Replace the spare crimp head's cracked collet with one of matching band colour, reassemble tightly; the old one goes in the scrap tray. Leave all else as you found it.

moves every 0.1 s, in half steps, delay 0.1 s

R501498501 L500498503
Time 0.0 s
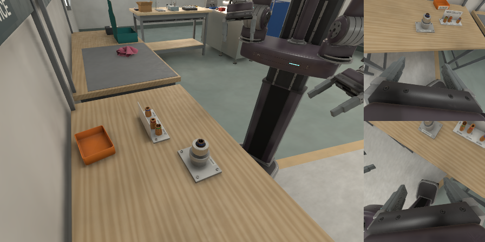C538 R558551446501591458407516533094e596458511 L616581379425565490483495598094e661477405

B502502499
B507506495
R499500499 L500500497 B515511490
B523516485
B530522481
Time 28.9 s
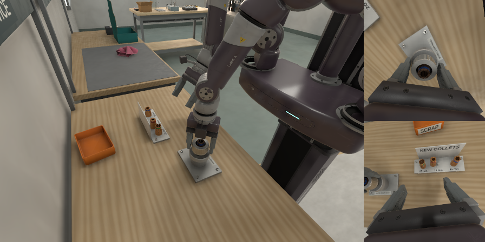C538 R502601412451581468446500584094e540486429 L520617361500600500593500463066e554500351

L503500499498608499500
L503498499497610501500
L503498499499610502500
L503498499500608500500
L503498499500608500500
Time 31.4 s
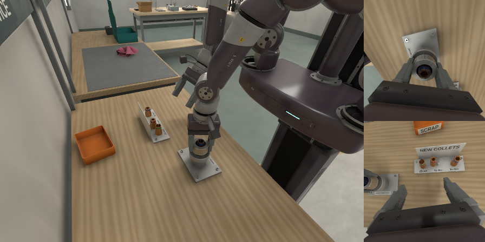C538 R502601412451581468446500584094e540486429 L520617361500600500401500487055e554500351

L503498499502392501500
L503498499503390499500
L503498499503390499500
L503498499502390501500
L503498499502390501500
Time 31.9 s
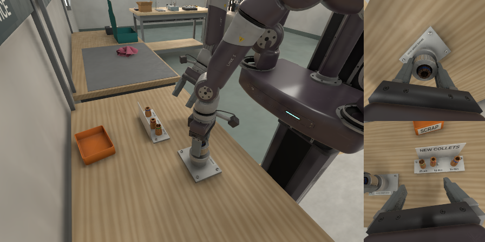C538 R502601412451581468446500584094e540486429 L520617361500600499460499408055e554499351

L503498499502390501500
L503498499502392501500
L503498499504390502500
L503498499504390502500
L503498499502390501500
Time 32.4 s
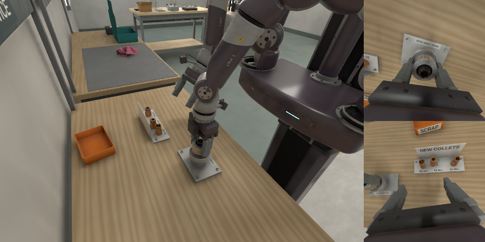C538 R502601412451581468446500584094e540486429 L520617361501600499559499419055e554499351

L503498499501392503500
L503498499501392503500
L503498499501392503500
L503496499501390503500
L503496499501390503500
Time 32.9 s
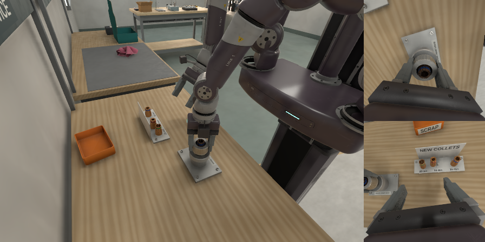C538 R502601412451581468446500584094e540486429 L520617361501600500600499508055e554499351

L503494499501390503500
L503492499501392503500
L503494499501398503500
L503496499500436500500
hold
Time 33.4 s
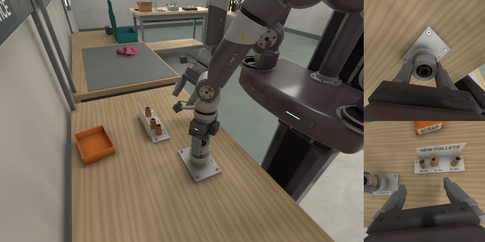C538 R502601412451581468446500584094e540486429 L520616361500600500550500587054e554499351

hold
hold
L503474499
L504448497
L509434491503500504500
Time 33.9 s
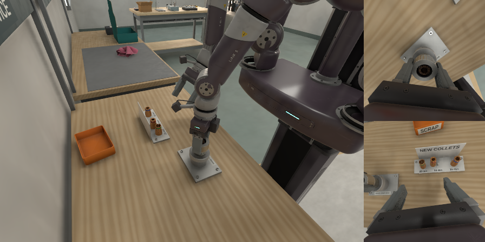C538 R502601412451581468446500584094e540486429 L520612361500600500546500589054e555497351

L517432477506500505500
L531448453516500512500
R504498495500498500500 L545470428524500520500
R508496479502492501500 L554480413527500524500
R514496460502486501500 L556482409524500524500
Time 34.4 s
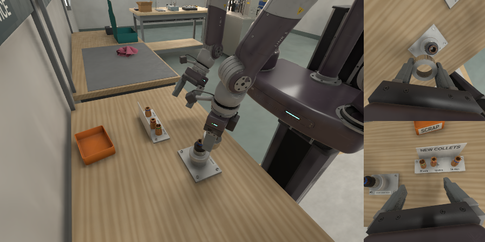C538 R502601411451581467445500583094e540486429 L527599349488598515547493588055e568484340

R522494440500476500500e486496474 L557482412524500524500e560504466
R528494427500470500500 L555482415527500524500
R527496420500466500500 L549482419527500523500
R528496416498464499500e502500477 L548484425523502522500e540512448
R529496414498464499500e499500455 L538486443518502517500
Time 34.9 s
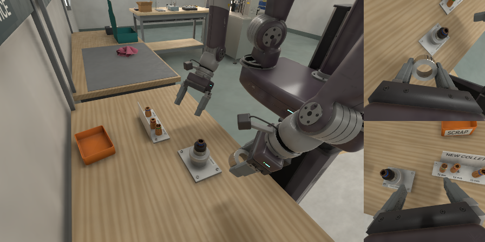C538 R508600393461581457426500567094e539485420 L541594326466586538549482585054e589484323

R529498414500464500491e496500452 L525492461513500510500
R530502417500464500500 L513496482506500505500
R530506417498464499478
R529510423498466499500
R526512430497470501493
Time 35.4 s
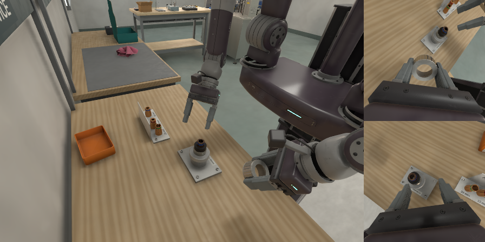C538 R516601370477582447408500539071e539486408 L545593319459580544551479584054e593486316

R521510446497476501500
R515508463498484499500
R508504484498492499500
hold
hold
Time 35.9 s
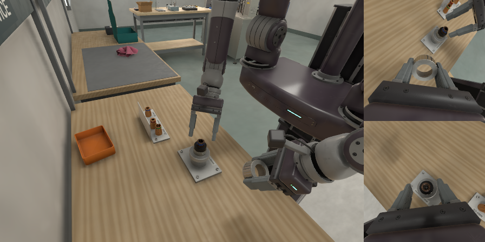C538 R520604360486581443403500524064e538489400 L545593319459580545551479584054e593486316

hold
hold
hold
L499498502
hold
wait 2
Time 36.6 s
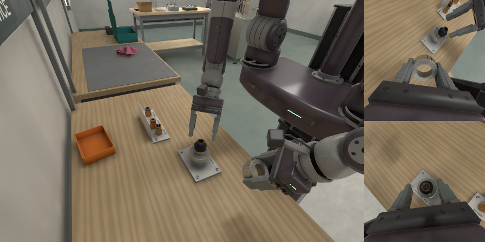C538 R520604360486581443403500524064e538489400 L545593319459580545551479584054e593486316

R498512495
R496524489
R496530489
R499530493
R499526497
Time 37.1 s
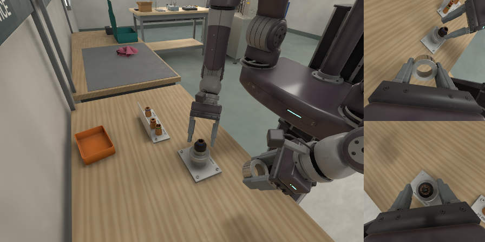C538 R519609358486581443403500524064e536494397 L545593319459580545551479584054e593486316

R502520501
hold
hold
hold
R502500501500500500460
R502500501500500500460
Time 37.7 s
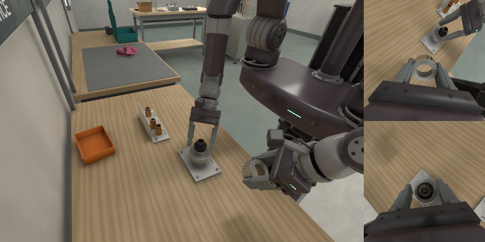C538 R519613357486581443403500524064e534498396 L545593319459580545551479584054e593486316

R501498503500500500460
R501498503500500500490
R502498501500500500490
R502498501500500500490
hold
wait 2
